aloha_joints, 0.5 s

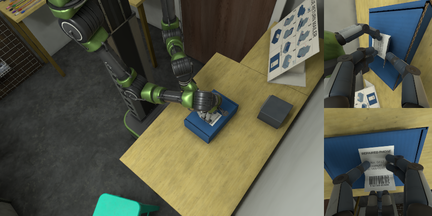R joints -14 14 96 38 -94 116, 537 -39 913, 0 0 -100, -6 -100 0, 34, tips 0 -26 145, 12 25 147, -12 25 146. L joints -41 2 114 -5 -109 36, 481 -34 948, 74 -4 -67, -67 5 -74, 25, tips 0 26 148, 12 -16 146, -12 -16 147. Torso joints 668. Base. Camera 798 -505 1913, -42 30 -86, 75 64 -14
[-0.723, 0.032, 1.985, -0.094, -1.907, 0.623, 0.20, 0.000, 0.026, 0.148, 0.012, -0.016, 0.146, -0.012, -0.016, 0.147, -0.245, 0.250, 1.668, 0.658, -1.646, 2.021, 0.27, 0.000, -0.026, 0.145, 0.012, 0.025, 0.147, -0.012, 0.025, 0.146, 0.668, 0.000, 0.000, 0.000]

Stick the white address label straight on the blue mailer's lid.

[-0.745, 0.020, 2.026, -0.108, -1.929, 0.637, 0.01, 0.000, 0.003, 0.138, 0.012, -0.016, 0.146, -0.012, -0.016, 0.147, -0.242, 0.241, 1.644, 0.660, -1.621, 1.999, 0.29, 0.000, -0.028, 0.146, 0.012, 0.026, 0.148, -0.012, 0.025, 0.147, 0.668, 0.000, 0.000, 0.000]
